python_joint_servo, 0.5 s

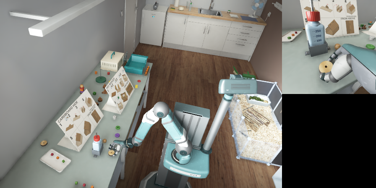R joints 87 28 137 -37 55, 118 -500 795, 51 -39 -77, -62 -79 0, 27, tips 15 17 124, 15 73 125, 6 44 72. Torso joints 514. Base. Camera 996 -130 2074, -78 -17 -60, -26 96 8
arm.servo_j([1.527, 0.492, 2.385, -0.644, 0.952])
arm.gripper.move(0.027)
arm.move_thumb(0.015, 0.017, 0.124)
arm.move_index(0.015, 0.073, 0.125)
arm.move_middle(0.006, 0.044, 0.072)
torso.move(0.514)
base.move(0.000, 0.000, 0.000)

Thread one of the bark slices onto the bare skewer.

arm.servo_j([1.527, 0.488, 2.386, -0.641, 0.952])
arm.gripper.move(0.012)
arm.move_thumb(0.016, 0.031, 0.122)
arm.move_index(0.016, 0.061, 0.123)
arm.move_middle(0.006, 0.044, 0.066)
